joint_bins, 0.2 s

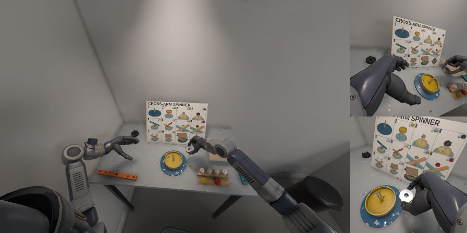R joints 41 45 -81 92 47 -51 40, 515 -6 125, -11 49 -86, 97 22 0, 18, tips 15 24 124, 16 69 125, 6 45 63, -10 43 56, -22 41 51. L joints 77 16 -35 100 71 -93 0, 425 282 191, 8 -81 -59, -100 -10 0, 88, tips 15 5 124, 21 -98 125, 4 -98 125, -13 -99 121, -28 -99 105. Torso joints 660. Base. Camera 117 14 710, 75 12 -65, 16 -99 0

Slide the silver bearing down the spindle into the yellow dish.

111 128 125 126 128 131 128 7 128 128 128 128 128 128 128 128 128 128 128 128 128 128 128 128 128 128 128 128 128 128 235 128 128 128 128 128 128 128 128 128 128 128 128 128 128 128 128 128 128 128
